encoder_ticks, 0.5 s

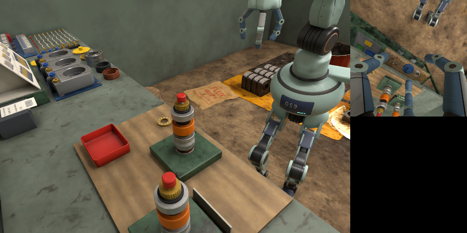R joints 19 -6 94 3 81 -99, 362 -115 1107, 0 -1 -100, 18 98 -1, 84, tips 0 -55 147, 41 24 147, -41 24 147. Torso joints 156. Base. Camera 1099 133 1365, -61 -52 -60, -60 79 -7
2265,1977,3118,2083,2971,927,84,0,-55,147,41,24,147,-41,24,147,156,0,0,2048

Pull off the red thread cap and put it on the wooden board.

2049,2040,3024,2046,2999,1179,54,0,-35,147,28,17,147,-28,17,147,156,0,0,2048
